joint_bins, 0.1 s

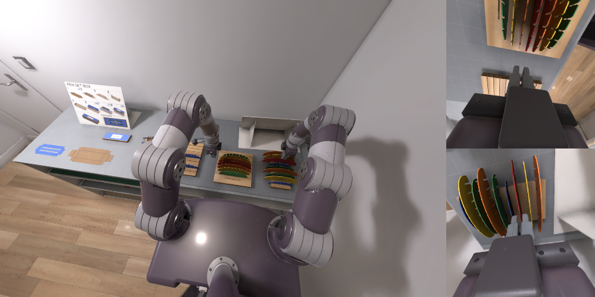R joints 12 56 8 87 0 29 -102, 501 -282 113, -1 0 -100, 100 0 -1, 10. L joints -9 33 36 89 0 22 -82, 441 128 131, 0 0 -100, -100 1 0, 8. Torso joints 890. Base. Camera 14 9 873, 54 8 -84, 15 -99 0

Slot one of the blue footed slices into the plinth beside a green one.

128 128 128 128 128 128 128 27 140 124 131 134 128 123 116 25 128 128 128 128
